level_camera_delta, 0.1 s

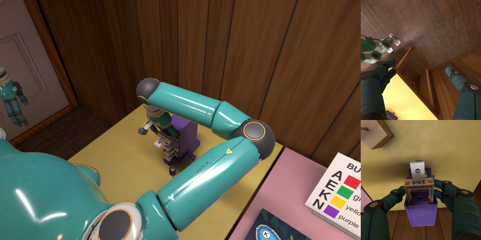R -52 653 562, 13 97 19, -78 -1 63, 50, tips 0 -37 145, 12 30 146, -12 31 146. L -607 663 682, 5 100 1, -31 1 95, 102, tips 0 60 146, 12 -59 147, -12 -59 147. Base. Camera 832, 0 72 69, 100 0 0

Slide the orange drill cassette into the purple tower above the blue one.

R500501500500500500501t500499500i500501500m500501500 L500500500500500500501t500500500i500500500m500500500 B500500500
